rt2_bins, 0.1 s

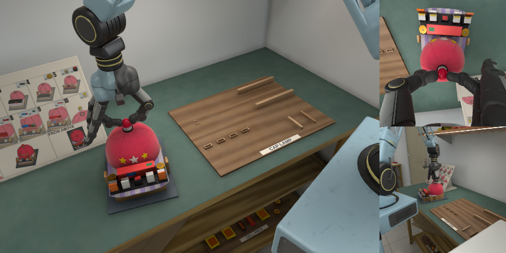R 656 181 159, 1 0 -100, 50 86 0, 16, tips 0 -21 158, 30 102 174, 0 18 160, -30 95 176. Camera 77 481 656, 56 -52 -64, -71 -70 -6

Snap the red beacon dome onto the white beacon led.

0 128 128 129 128 128 128 253 128 120 133 128 126 130 128 141 135 128 128 128
